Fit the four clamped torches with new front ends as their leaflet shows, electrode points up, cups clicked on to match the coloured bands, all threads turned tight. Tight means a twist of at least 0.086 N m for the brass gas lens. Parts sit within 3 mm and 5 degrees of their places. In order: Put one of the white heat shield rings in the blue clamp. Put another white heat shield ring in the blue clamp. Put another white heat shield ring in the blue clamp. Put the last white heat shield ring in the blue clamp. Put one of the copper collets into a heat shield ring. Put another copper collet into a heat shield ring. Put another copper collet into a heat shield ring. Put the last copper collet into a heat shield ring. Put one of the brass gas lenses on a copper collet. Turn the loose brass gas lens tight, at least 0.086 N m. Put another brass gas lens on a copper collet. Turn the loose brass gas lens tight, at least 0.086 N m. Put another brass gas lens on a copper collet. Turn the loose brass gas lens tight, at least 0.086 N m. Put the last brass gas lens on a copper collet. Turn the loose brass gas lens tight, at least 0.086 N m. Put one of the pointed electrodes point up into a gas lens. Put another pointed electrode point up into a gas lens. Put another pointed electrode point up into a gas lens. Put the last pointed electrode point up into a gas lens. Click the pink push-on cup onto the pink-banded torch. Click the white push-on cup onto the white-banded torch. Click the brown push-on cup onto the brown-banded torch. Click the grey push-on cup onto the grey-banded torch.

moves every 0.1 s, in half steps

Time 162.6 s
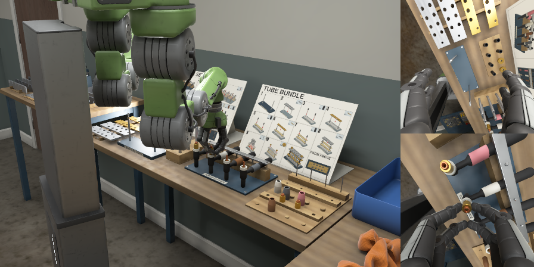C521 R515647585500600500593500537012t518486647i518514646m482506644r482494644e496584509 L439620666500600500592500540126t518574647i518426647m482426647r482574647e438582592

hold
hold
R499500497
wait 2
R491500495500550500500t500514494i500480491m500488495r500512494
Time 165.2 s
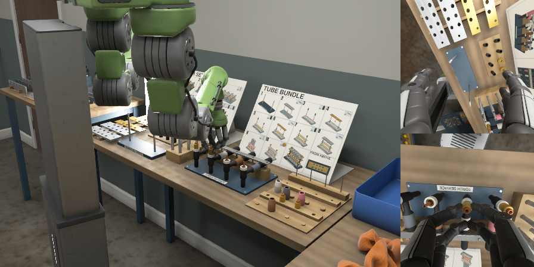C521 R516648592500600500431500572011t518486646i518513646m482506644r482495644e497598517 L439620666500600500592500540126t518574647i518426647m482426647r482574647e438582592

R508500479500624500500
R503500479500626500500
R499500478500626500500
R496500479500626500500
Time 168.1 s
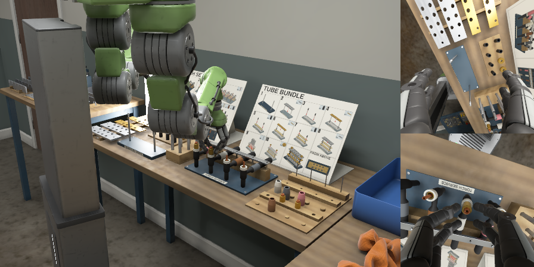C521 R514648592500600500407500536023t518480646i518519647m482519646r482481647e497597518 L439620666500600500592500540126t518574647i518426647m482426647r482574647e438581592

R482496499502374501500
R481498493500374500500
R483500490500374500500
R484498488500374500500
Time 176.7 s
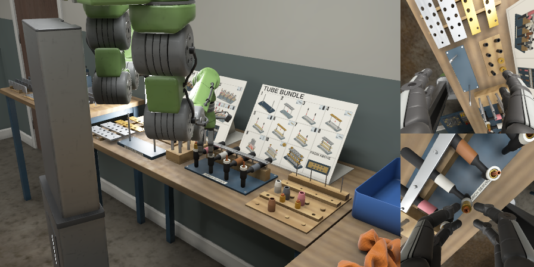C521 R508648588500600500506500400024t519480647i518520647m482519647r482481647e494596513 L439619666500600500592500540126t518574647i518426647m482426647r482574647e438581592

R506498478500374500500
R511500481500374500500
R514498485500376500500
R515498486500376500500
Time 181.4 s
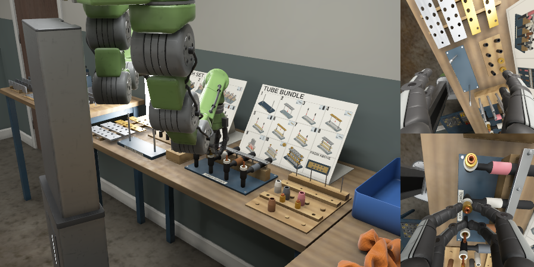C521 R516648585500600500571500570014t519486647i518515647m482509645r482491645e497606513 L439620666500600500592500540126t518574647i518426647m482426647r482574647e438581592

R488500486500598500500t500501499i500498499m500501500r500499500
R493500491500552500500t500501500i500500501m500499499r500501499
Rt500499500i500501500m500499499r500501499
Rt500499500i500501500m500501500r500499500
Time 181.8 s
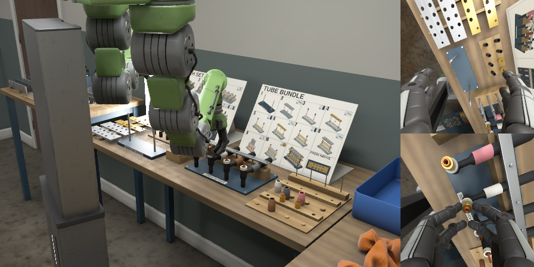C521 R515649584500600500590500543017t519484647i518517647m482509644r482491644e496608512 L439619666500600500592500540126t518574647i518426647m482426647r482574647e438581592

R499498497t500498499i500502499m500502500r500498500
Rt500497500i500503500m500503501r500497501
R499498497500500500500t500496500i500503500m500504500r500496500
Rt500498500m500506501r500494501
Ri500501500m500506501r500494501
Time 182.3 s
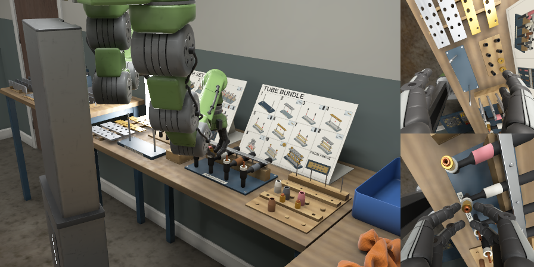C521 R515649584500600500590500543023t519481647i518519647m482513645r482487645e497608512 L439620666500600500592500540126t518574647i518426647m482426647r482574647e438581592

Rm500506502r500494502
R503498499500474500500
R507498504500426500500
R511498509500390500500
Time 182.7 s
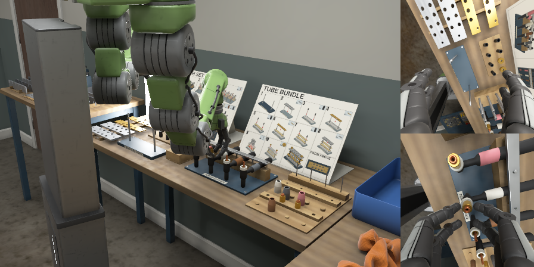C521 R516649585500600500579500562023t519481646i518520647m482518647r482482646e497607513 L439619666500600500592500540126t518574647i518426647m482426647r482574647e438581592

R511498513500376500500m500501500r500499500
R507498516500374500500
R502498515500374500500
R498498515502374501500
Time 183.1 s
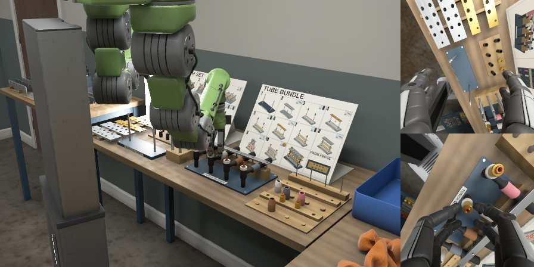C521 R517649588500600499502501600023t519481646i518520647m482519647r482481646e498604516 L439620666500600500592500540126t518574647i518426647m482426647r482574647e438581592

R495498516502374501500
R491498515501374498500
R486496512501376498500
R483498509500374500500
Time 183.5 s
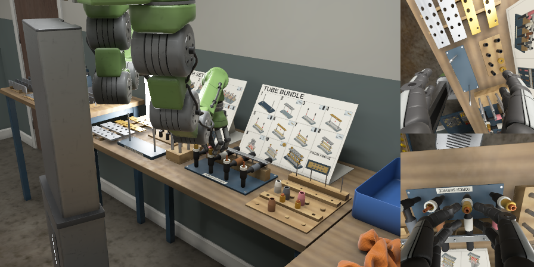C521 R516649592500600500424500565023t519481646i518520647m482519647r482481646e497601518 L439619666500600500592500540126t518574647i518426647m482426647r482574647e438581592

R482498503500374500500
R481498500500374500500
R480498495500376500500
R481500493500376500500
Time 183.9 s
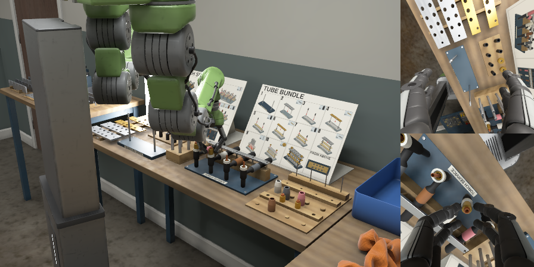C521 R513648593500600500400500492023t519481646i518520647m482519647r482481646e496599518 L439620666500600500592500540126t518574647i518426647m482426647r482574647e438581592

R481500489500374500500
R484498484500374500500
R488498481500374500500
R492498479500374500500
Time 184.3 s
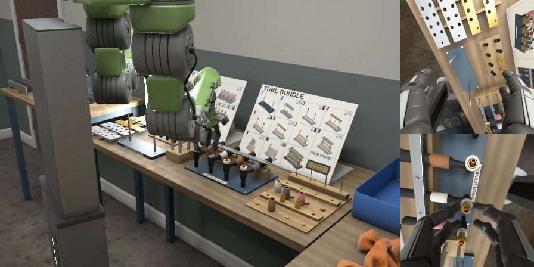C521 R509649590500600500452500412023t519481646i518520647m482519647r482481646e494598515 L439620666500600500592500540126t518574647i518426647m482426647r482574647e438581592

R496498479500374500500
R499498478500376500500
R503500479500376500500
R507500481500374500500
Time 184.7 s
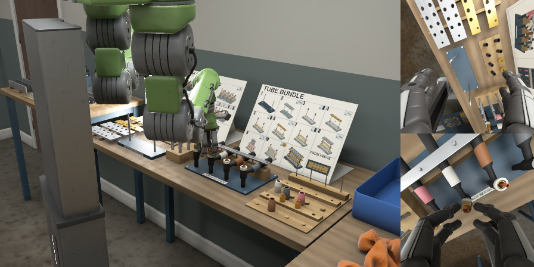C521 R508648587500600500527500404023t519481646i518520647m482519647r482481646e494597511 L439619666500600500592500540126t518574647i518426647m482426647r482574647e438581592

R512498484500374500500
R515498486500374500500
R517500487500374500500
R518498492500374500500
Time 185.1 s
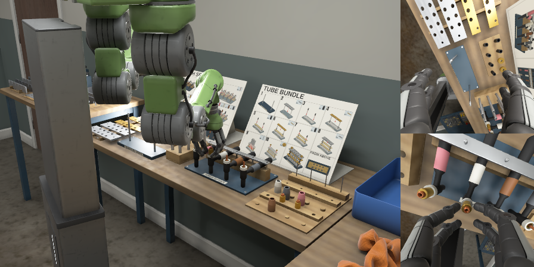C521 R512649584500600500596500471023t519481646i518520647m482519647r482481646e495595509 L439619666500600500592500540126t518574647i518426647m482426647r482574647e438581592

R518498497500374500500
R514498499500402500500t500504500i500495500m500495500r500505500
R505500499500450500500e502480504 Le501502503
R501498498t500504500i500495500
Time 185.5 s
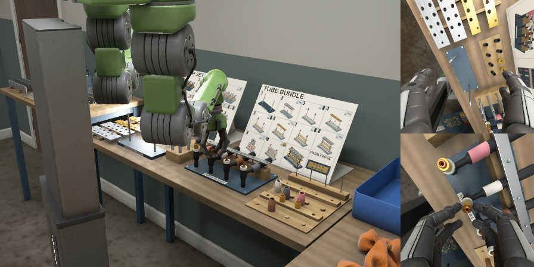C521 R515649584500600500593500536017t519484646i518517647m482516647r482484647e496591509 L439620666500600500592500540126t518574647i518426647m482426647r482574647e438581592

R499498497500498500500t500504499i500493498m500494498r500506498
Rt500509496i500485493m500487494r500513494
Rt500514494i500478490m500480491r500520491
Rt500512495i500480491m500486494r500514494
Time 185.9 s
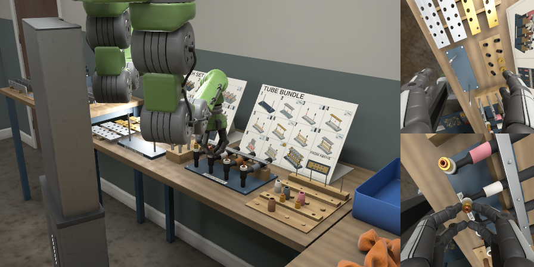C521 R515649584500600500593500537013t519486646i518514646m482506643r482494643e496590509 L439620666500600500592500540126t518574647i518426647m482426647r482574647e438581592

Rt500513495
Rt500512495i500482492m500491496r500508496
Rt500511496i500484493m500493497r500507497
Rt500509496i500485494m500494498r500506498
Rt500509497i500486495m500495499r500505499
Rt500508497i500487495m500496498r500504498
R498496496t500507498i500489496m500497499r500502499
Rt500505498i500491497m500500499r500500499
Rt500504498i500493497m500501500r500499500
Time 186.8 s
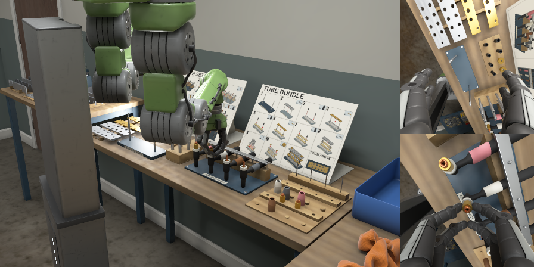C521 R515649584500600500593500537013t519486646i518515647m482506644r482493644e496590509 L439620666500600500592500540126t518574647i518426647m482426647r482574647e438581592

Rt500503499i500494498m500503501r500498501
Rr500498501
R498496496500508500500t500506498i500489496m500498499r500502499
R491498495500550500500m500497499
R484498495501594498500t500505498i500491497m500498500r500501500
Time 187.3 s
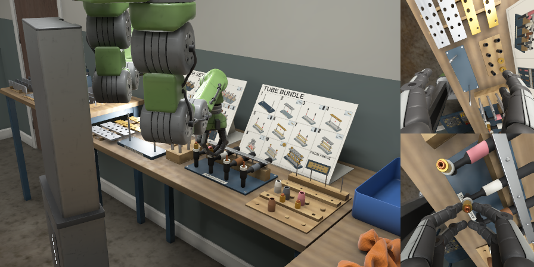C521 R514648584500600500597500525014t519486646i518515647m482507644r482493643e495591509 L439620666500600500592500540126t518574647i518426647m482426647r482574647e438581592

R480498498501620498500t500504498i500492497m500500501
R480498502500626500500m500501501r500499501
R483498506500626500500t500503499i500494498m500502501r500498501
R485498510500626500500m500502500
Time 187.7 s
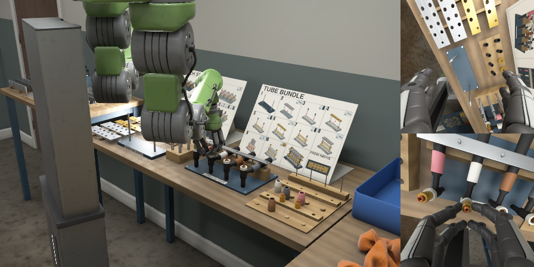C521 R510649585500600500582500442014t519485646i518515647m482508645r482492644e494594510 L439619666500600500592500540126t518574647i518426647m482426647r482574647e438581592

R488498512502626501500i500495498
R492498514502624501500r500499500
R495498516501624498500
R500498516500626500500t500505498i500494498m500499500r500501500
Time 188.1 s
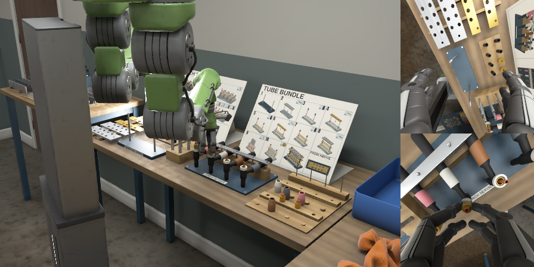C521 R508649588500600500507500400014t519485647i518515647m482510645r482490645e494597513 L439620666500600500592500540126t518574647i518426647m482426647r482574647e438581592

R502498515500626500500t500506497i500492497m500497499r500503499
R508498514500626500500t500507498
R512498512500626500500
R515498506500626500500t500507498i500491497m500498499r500502499
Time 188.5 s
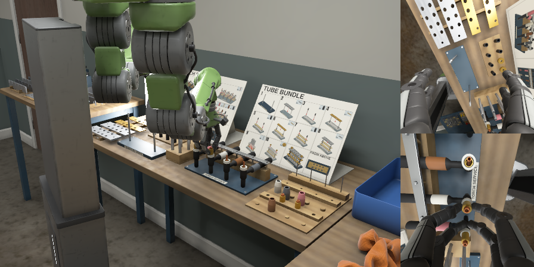C521 R509649591500600500435500424014t519485646i518515646m482507644r482492644e495597517 L439620666500600500592500540126t518574647i518426647m482426647r482574647e438581592

R517498503500626500500t500506498i500493498m500499500r500501500
R519498500500626500500t500504498i500495498m500502500r500499500
R518498497500626500500i500496499m500503501r500497501
R517498491500626500500t500503499i500497499m500504501r500496501
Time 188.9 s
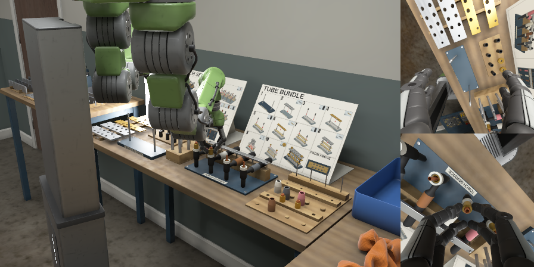C521 R514649593500600500401500514014t518485646i518515647m482509644r482492644e497599518 L439620666500600500592500540126t518574647i518426647m482426647r482574647e438581592

R515498486500626500500t500503499i500495499m500502501r500498501
R514498485500626500500t500506498i500492497m500498499r500502499
R512498484500626500500i500491497m500496499r500504499
R508498482500624500500t500506498i500490497m500496499
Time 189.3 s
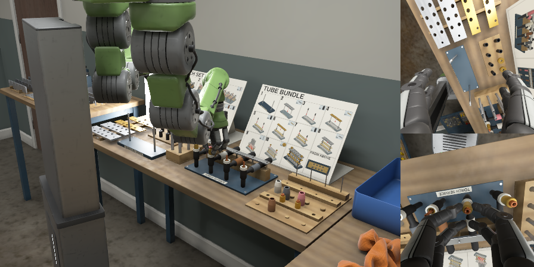C521 R517649591500600500448500586014t518486646i518515647m482509644r482491644e498601517 L439619666500600500592500540126t518574647i518426647m482426647r482574647e438581592

R506498478500626500500t500505498i499491497m500498500
R502498478500626500500t500504499i499493498m500501501r500499501
R497500477500626500500t500503499i499494498m500502501r500498501
R492500479500624500500t500502499i499495498m500503501r500497501
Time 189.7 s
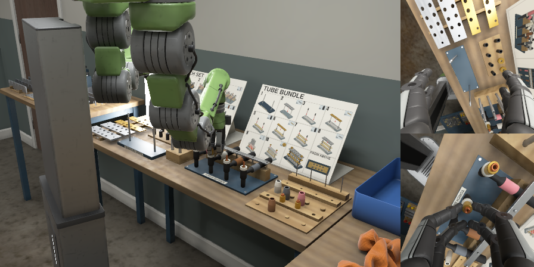C521 R517649587500600500534500594014t518486647i518515647m482508645r482492645e498604514 L439620666500600500592500540126t518574647i518426647m482426647r482574647e438581592

R488500481500626500500i499496499m500503501r500497501
R487500483500618500500t500501499i499497499
R490498489500576500500t500501500i500499500m500499500r500501500
R494498494500530500500t500500501i500501500
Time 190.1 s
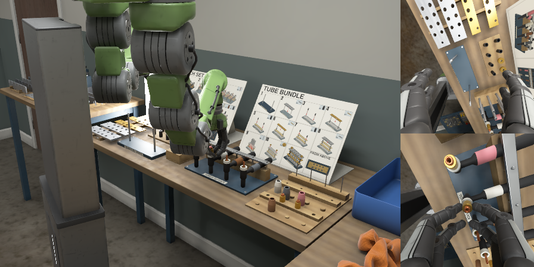C521 R515649584500600500588500548015t518485646i518516647m482511646r482489646e496607512 L439620666500600500592500540126t518574647i518426647m482426647r482574647e438581592

Rt500499500i500501500m500500499r500500499
Rt500498500i500502500m500502500r500498500
Rt500497500i500502500m500503500r500497500
Rt500496500i500504500m500504500r500496500
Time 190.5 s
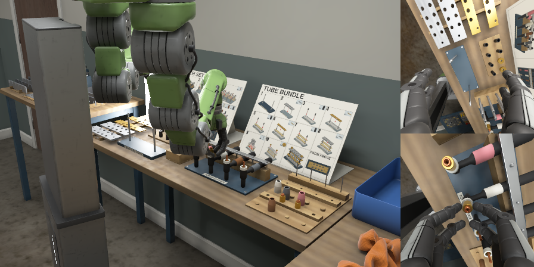C521 R515649584500600500590500543020t518483647i518518648m482511645r482488645e496607512 L439619666500600500592500540126t518574647i518426647m482426647r482574647e438581592

Ri500502500m500506501r500494501
Ri500501499m500506501r500494501
Rm500505501r500495501
R501498498500492500500
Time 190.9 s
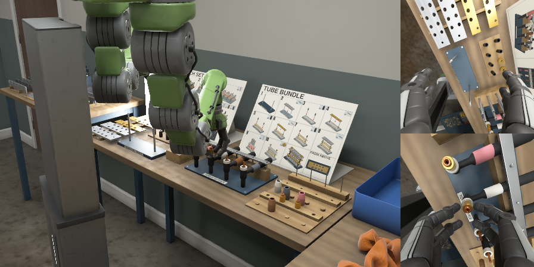C521 R515649584500600500590500543024t518480647i518520647m482517646r482482646e496607512 L439619666500600500592500540126t518574647i518426647m482426647r482574647e438581592

R506498501500452500500m500502501
R510498506500406500500
R512498512500382500500r500499500
R509500512500376500500
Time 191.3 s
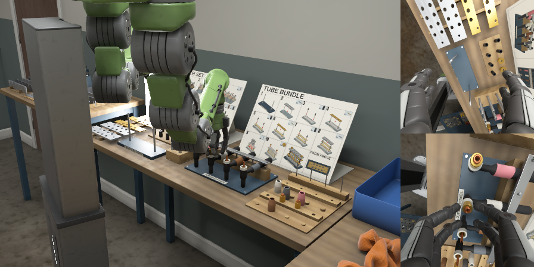C521 R517649586500600500546500589024t518480647i518520647m482519647r482481646e497605513 L439619666500600500592500540126t518574647i518426647m482426647r482574647e438581592

R505498515500376500500
R501498514500376500500
R497496517500376500500
R493498517500376500500
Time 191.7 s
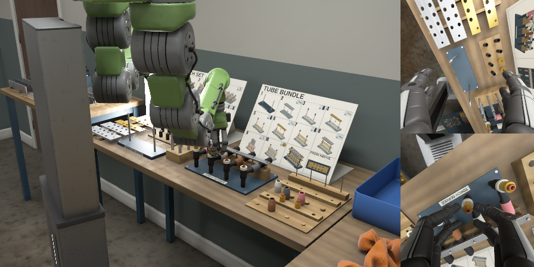C521 R517649590500600500461500592024t518480647i518520647m482519647r482481646e498602516 L439619666500600500592500540126t518574647i518426647m482426647r482574647e438581592

R489498514502376501500
R485498510502376501500
R483498506500376500500
R482498503501376498500
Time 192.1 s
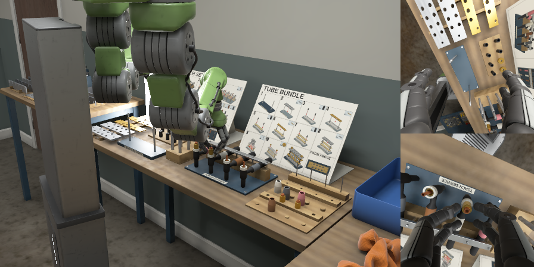C521 R514649593500600499404500528024t518480647i518520647m482519647r482481646e497599518 L439619666500600500592500540126t518574647i518426647m482426647r482574647e438581592

R480500498501376498500
R480498495500376500500
R480498490500376500500
R484496488502376501500
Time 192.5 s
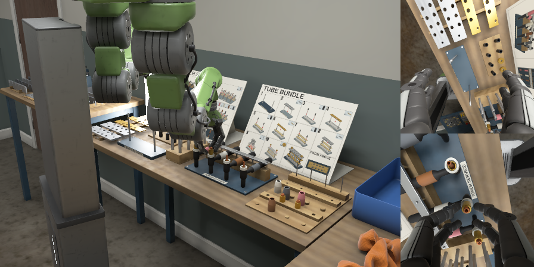C521 R510649592500600500417500444024t518480647i518520647m482519647r482481646e495598517 L439620666500600500592500540126t518574647i518426647m482426647r482574647e438581592

R485500482500376500500
R490500482500384500500
R494500487500424500500
hold
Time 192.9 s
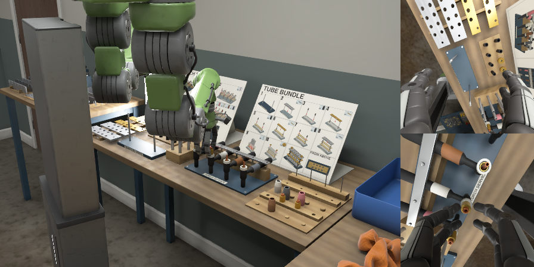C521 R508649589500600500469500405024t518480647i518520647m482519647r482481646e494598514 L439619666500600500592500540126t518574647i518426647m482426647r482574647e438581592

hold
R501498498500500500500
R499498497
hold
Rt500503500i500497500m500497500r500502500
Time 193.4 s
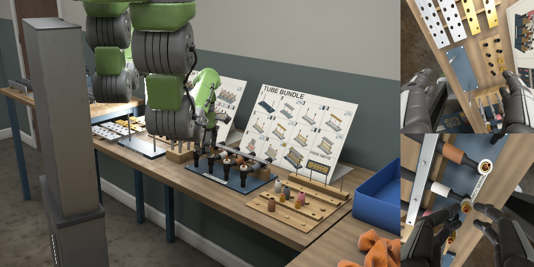C521 R508649590500600500469500405024t518480647i518520647m482519647r482481646e494598514 L439620666500600500592500540126t518574647i518426647m482426647r482574647e438581592

Rt500505500i500495500m500494500r500504500
Rt500505500i500495500
Rt500501500i500495500m500495500r500504501
Ri500496500r500504501
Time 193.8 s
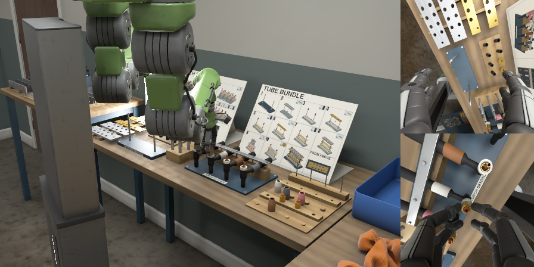C521 R509649590500600500469500405016t518484647i518515647m482514647r482485647e494598514 L439620666500600500592500540126t518574647i518426647m482426647r482574647e438581592

Rt500505498i500496498m500495498r500504498
R499498497t500509497i500491496m500491496r500508496
Rt500511495i500488494m500488494r500510494
Rt500511496i500488495r500508496
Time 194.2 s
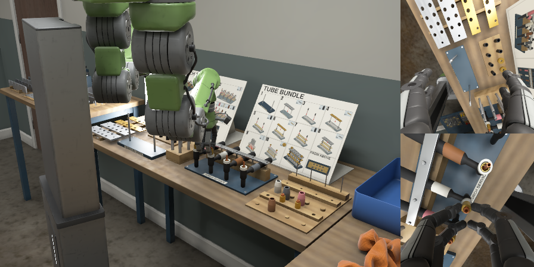C521 R509649590500600500469500405013t518485646i518513646m482505644r482492644e494598514 L439620666500600500592500540126t518574647i518426647m482426647r482574647e438581592

Ri500487495r500506498
R499498497500508500500
R502498504500548500500
R507498509500594500500
